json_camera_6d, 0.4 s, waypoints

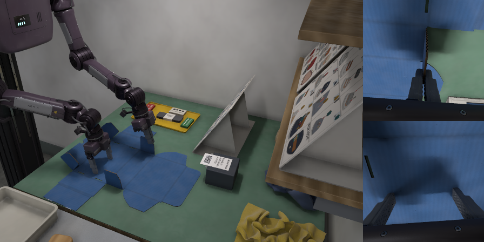R -328 177 1275, 12 89 44, 36 -45 81, 95. L -134 87 1338, 27 90 35, 42 -44 79, 3. Base. Camera 823, 4 -86 -50
{"right": {"position": [-0.328, 0.177, 1.275], "rotation": [-0.924, -0.066, 0.377, 0.364, -0.455, 0.813], "gripper": 0.095}, "left": {"position": [-0.134, 0.087, 1.338], "rotation": [-0.864, 0.070, 0.499, 0.422, -0.440, 0.793], "gripper": 0.003}, "base": [0.000, 0.000, 0.000]}

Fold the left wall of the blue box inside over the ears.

{"right": {"position": [-0.326, 0.178, 1.275], "rotation": [-0.924, -0.067, 0.376, 0.364, -0.455, 0.813], "gripper": 0.096}, "left": {"position": [-0.132, 0.087, 1.339], "rotation": [-0.864, 0.069, 0.498, 0.422, -0.440, 0.793], "gripper": 0.003}, "base": [0.000, 0.000, 0.000]}
